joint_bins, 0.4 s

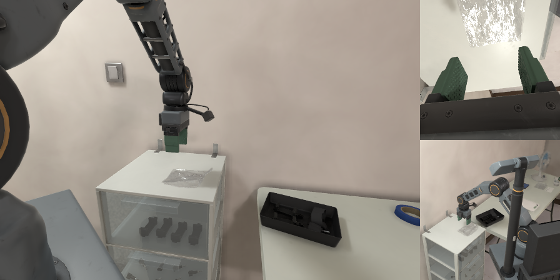R joints -35 40 91 0 49 88, 474 289 235, 0 0 -100, -80 -59 0, 70. Torso joints 482. Camera 124 -217 429, 67 69 -28, 72 -69 2

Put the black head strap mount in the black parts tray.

done
